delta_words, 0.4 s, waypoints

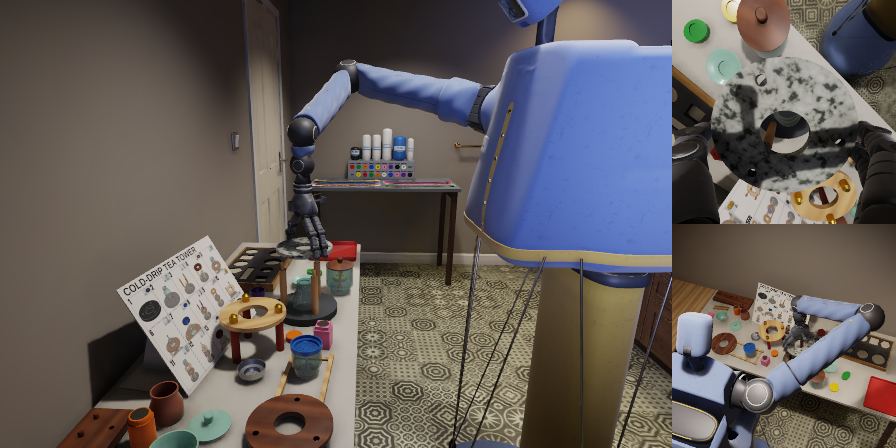R -105 433 1270, 0 100 0, 56 0 -83, 152, tips 0 -101 171, 15 99 172, -15 99 172. Base. Camera 661, 0 27 96, 100 1 0

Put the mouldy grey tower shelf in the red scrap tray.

R right 14 up 9 away 81 tipaway 0t500519508i500484507m500485506 B500501500
